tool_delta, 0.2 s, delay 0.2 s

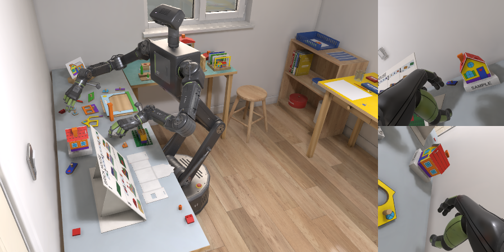R -682 994 1631, -48 87 -13, 1 -14 -99, 54, tips 15 12 124, 24 81 125, 6 81 125, -10 40 66, -22 40 59. L -356 996 1364, -54 82 -20, 64 55 54, 54, tips 15 -12 124, 23 -81 126, 7 -81 125, -10 -40 66, -21 -39 59. Base. Camera 1109, 2 56 83, 100 -3 0

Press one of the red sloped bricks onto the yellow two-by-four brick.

R451437538516516525499t500500500i500500500r500500500l501500499 L500500500500500500501t501500500i500499500m500499500r500500500l501500499 B500500500
